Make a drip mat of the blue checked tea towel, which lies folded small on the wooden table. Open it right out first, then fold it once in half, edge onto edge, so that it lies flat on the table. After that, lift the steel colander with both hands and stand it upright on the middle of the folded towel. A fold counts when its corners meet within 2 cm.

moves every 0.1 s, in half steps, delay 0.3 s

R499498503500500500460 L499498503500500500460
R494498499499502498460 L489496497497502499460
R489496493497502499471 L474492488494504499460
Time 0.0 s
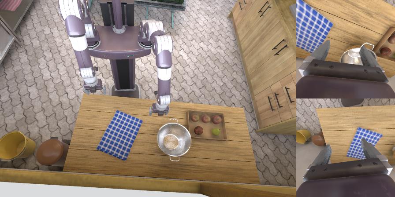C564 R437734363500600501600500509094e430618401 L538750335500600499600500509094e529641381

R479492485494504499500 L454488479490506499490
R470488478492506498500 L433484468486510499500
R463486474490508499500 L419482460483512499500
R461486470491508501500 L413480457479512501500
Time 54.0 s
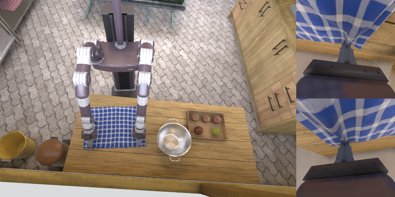C564 R422803290500580440600500499002e422701367 L508802292497580440600500495002e512704374

R501508502 L499506503
R499498503 L499496503
hold
L498498501
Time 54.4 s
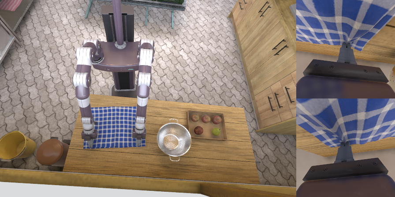C564 R422804290500580440600500499002e422702367 L508803292497580440600500494002e512705373

R501498502
hold
hold
hold
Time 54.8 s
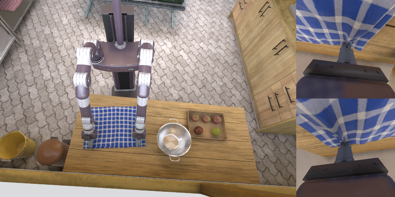C564 R422804290500580440600500499002e422702367 L508803292497580440600500495002e512705373

hold
hold
L499502503
L499506503
L498506501
L499498503
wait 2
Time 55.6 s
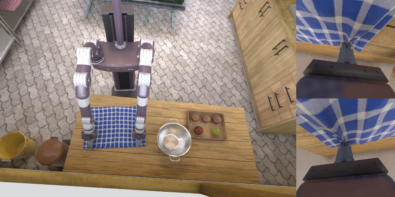C564 R422804290500580440600500499002e422702367 L508803292497580440600500495002e512706373

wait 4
R498498501500500500540 L501498502500500500540
R494498501500500500540 L506500501500500500540
R485498502500500500536 L515500502500498500540
R478498502 L524498504500498500514
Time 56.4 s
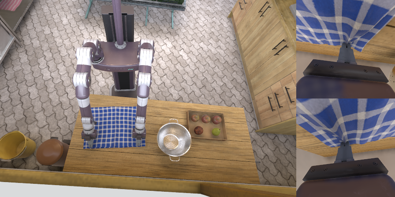C564 R422804290500580440600500499002e422702367 L508803292497580440600500495002e512706373

R479498501 L524498504
R481498500 L518500503
R488500500 L513500502
R496496500 L507496503
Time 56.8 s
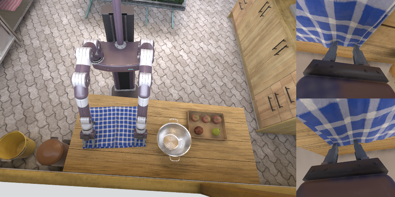C564 R418804290500580440600500499049e420702367 L512803292498580440600500496049e514705373

R498482501499502503500 L504482502499498498500
R498464501499504503500 L501464502499496498500
R500438504 L499438506499496498500
R504420510500502500500 L495420510500496500500
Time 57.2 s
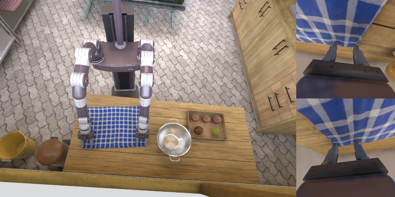C564 R416804290499580440600500499049e419701367 L514803292497580440600500495049e515703372

R509416525502502499500 L490416525503498501500
R512414542503500498500 L483414541504502500500
R517420558506498499500 L476420557506504499500
R520426567507496500500 L471426567506506499500
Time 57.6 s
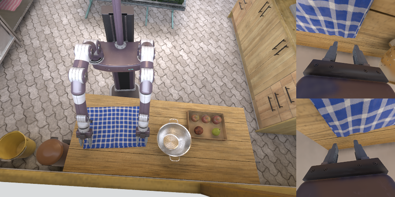C564 R416790291498580440600501497049e420688371 L514789293499580440600500498049e514690377

R521432572507496500500 L471430572507506500500
R521434572507496500500e509452579 L470434570507506500500e487418541
R521438565507496500500e510462581 L472438564507506500500
R518446559507496500500 L476446560507506500500
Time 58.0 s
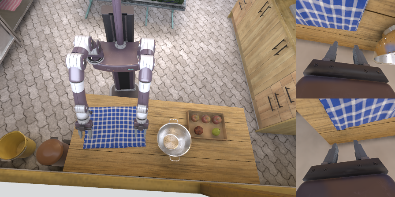C564 R420773304499582443600500499049e421669383 L509772306497582443600500495049e512671388

R514458545507498500500 L481458545507504500500
R511472529 L486472530
R507486515 L492486514
hold
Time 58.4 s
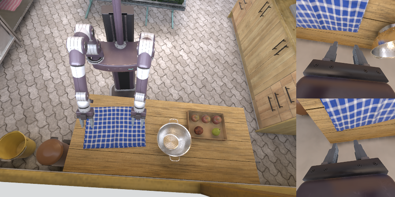C564 R423760317500585447600500501049e423661397 L504759319495585447600500491049e510658397

hold
L499498503500502500500
hold
hold
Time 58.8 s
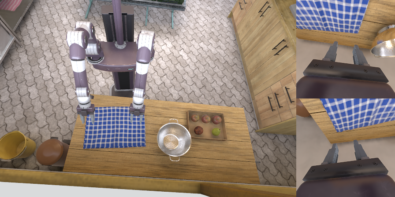C564 R424758320500585448600500501049e423659399 L502757322495585448600500490049e510657399

hold
hold
hold
R499498503
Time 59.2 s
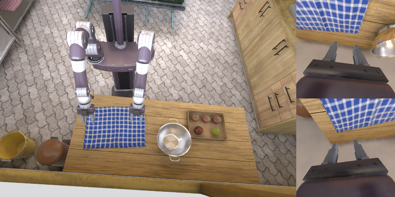C564 R424758320500585448600500501049e423659399 L502757322495585448599500489049e510656399

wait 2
R519502500500500496493 L517500497499498498493
R543504497498500492500 L536502494498496497500
R569506493495500489500 L559506489497494495500
R590508489492500484500 L578506485495492496500
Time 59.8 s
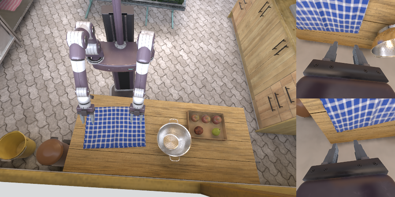C564 R426758320502585448600499501042e424659399 L504757321495585448600499490042e511657398

R602508486491500482500 L590508482494492494500
R609508487492500479500 L593506480494492494500
R606506489491502482500 L591504479495494496500
R602504491491502482500 L587502481494496499500
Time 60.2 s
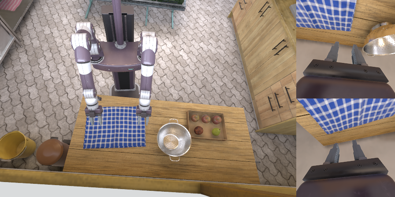C564 R443761317510582444599489501042e430663397 L519759318501584445600495496042e517659396

R603504488491502482500 L587502481492498502500
R608502488490502483500 L593500483490500506500
R614496486490504483500 L594498482491502508500
R611498486491504485500 L590502482493502507500
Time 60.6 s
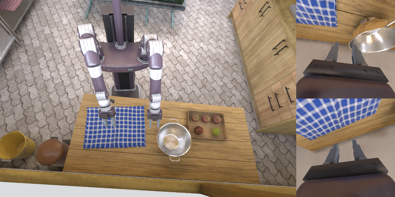C564 R462763315518578440597477500042e436667396 L536760314507582444600492501042e523662394

R610500484489504486500 L589502480491502508500
R608500485488506484500 L588498479492504510500
R607500486488506484500 L586498480492504510500
R607500486489506486500 L587500481491502508500
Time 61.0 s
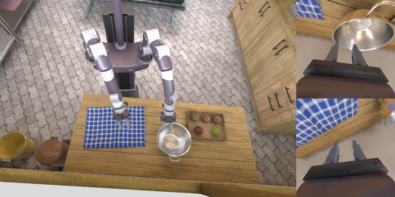C564 R490764311525569433594465499042e451673392 L559761309500578438600499500042e537676398

R605506487491504485500 L587506481491500508500
R603512488490504483500 L584514481491500505500
R596516488490504483500 L578520482492498502500
R589520488491502485500e528538497 L575524484494498501500e545582489
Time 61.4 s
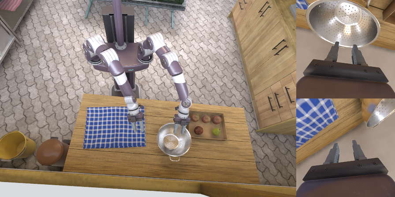C564 R510765307528562427590456497042e461679390 L577761305494575434600506497042e547684396

R570518492493502488500 L558520488494498501500
R551514495492502491500 L538514493
R528508499 L520508497
L504498500
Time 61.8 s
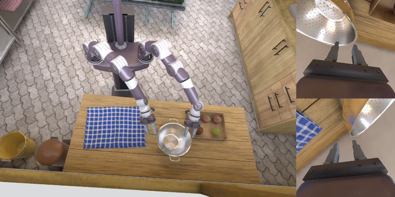C564 R532770304532554422584446497042e476694388 L596766300491571430600509497042e560702393

hold
L497498502500498500500
hold
hold
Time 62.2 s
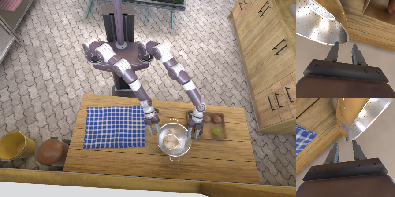C564 R536771304533551421583444499042e478698388 L599768300492570430600509497042e562706392

hold
L496496505
R494496501 L493494504
hold
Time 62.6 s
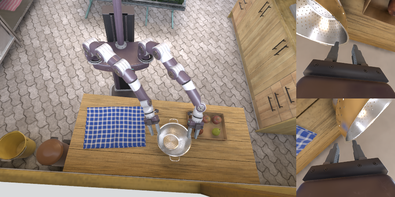C564 R536771304533551421583444499042e478698388 L599768300492571430600509498042e562706392

hold
hold
R499504498 L499508498
R502512492 L501516494
R503516489502502499500 L502520492
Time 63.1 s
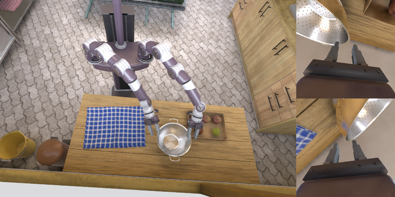C564 R536771304533551421583444499042e477698388 L599768300492571430600509498042e562705392

R502514492 L502518492
R501506497 L499508498497502499500
hold
L498494504500500500500
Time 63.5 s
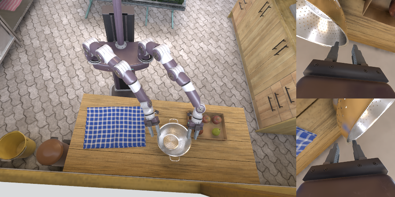C564 R537773302533552421583444498042e478702387 L599771298492571430600509498042e563709391

L497496502
hold
hold
hold
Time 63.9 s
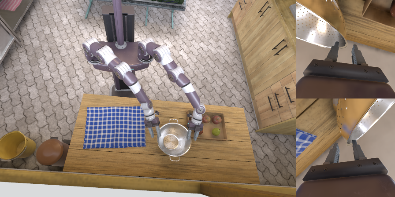C564 R537774301533552421583444498042e478704387 L600772298492570429600509497042e563711390

R498498501 L497500502
R499502498 L497504499
R501506497 L496506498
R502506496 L496506498
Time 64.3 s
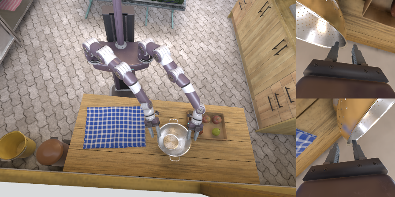C564 R537775301533552421583444498042e478704387 L600772297492570429600509497042e563712390

R502504496 L496506498
R502506496 L496506498
R502504496 L496506500
R501506497 L496508500
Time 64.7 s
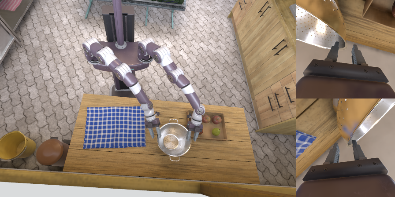C564 R538776300533552421583444497042e478706386 L600774297492570429600509497042e563714390

R502504496 L496508498499498498500
R502504496 L496506498
R501506497 L496504498
R501504497497498499500 L497506499
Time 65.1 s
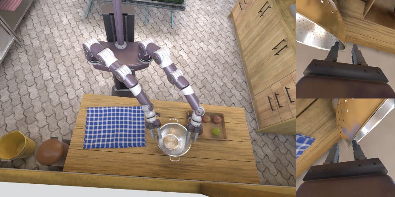C564 R540778298533552421583444497042e479711386 L599777295492570429600509497042e563717389

L497504502
hold
hold
hold
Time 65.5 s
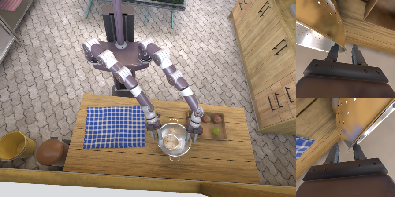C564 R541779297533551421583444499042e479714386 L599779294492570429600509498042e563719388

hold
R497498502500500500495 L497498502500500500495
hold
L498496504500500500495
hold
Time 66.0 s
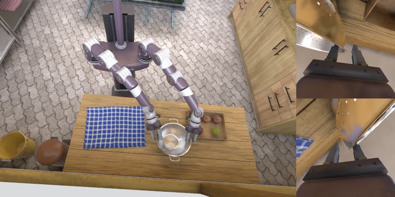C564 R541779297533551421583444499042e479714385 L599779294492570429600509498038e563719388

L496496505500500500495
R496498505
R496498505500500500495 L497498502500500500495
hold
